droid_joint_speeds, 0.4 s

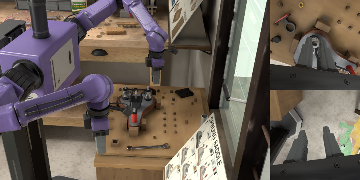R joints 146 80 50 119 63 122 -30, 409 -351 1038, 0 0 -100, 42 -91 0, 34. L joints 129 53 49 115 81 88 51, 459 231 950, 1 0 -100, 44 -90 1, 15. Torso joints 722. Base. Camera 737 -1179 1793, -22 82 -53, 97 26 1

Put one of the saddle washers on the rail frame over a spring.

[0.00, 0.00, 0.00, 0.00, 0.00, 0.00, 0.00, 0.64, 0.05, 0.01, 0.03, 0.10, 0.01, 0.04, 0.08, 0.90, 0.000, 0.000, 0.000, 0.000]
